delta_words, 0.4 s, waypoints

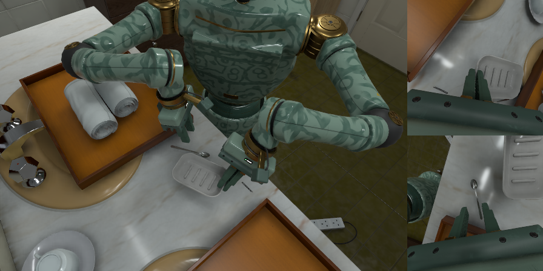R -37 551 400, 20 98 -5, -29 1 -96, 28. L 53 556 257, -45 86 -23, -84 -32 44, 3. Camera 1437, 1 82 58, 100 -1 0

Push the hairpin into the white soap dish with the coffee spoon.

R right 5 down 52 near 2 tipnear 1 L right 98 down 5 away 27 cw 4 close 3
